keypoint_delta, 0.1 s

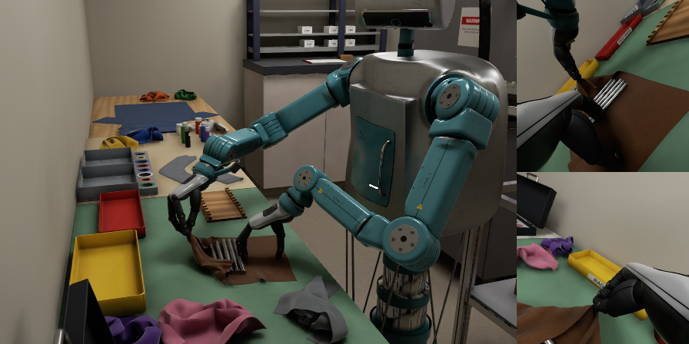R -175 505 1120, 4 93 -36, -88 -14 -46, 0, tips 14 43 125, 21 50 125, 5 47 126. L 7 572 1126, -6 100 0, 100 6 4, 67, tips 15 -6 125, 21 -87 126, 4 -88 125. Base. Camera 589, 0 31 95, 100 0 0

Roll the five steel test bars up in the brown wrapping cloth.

R498503499t503514495i499490496m500495497 L497503500517500499487500498t501509499i500496500m500490500
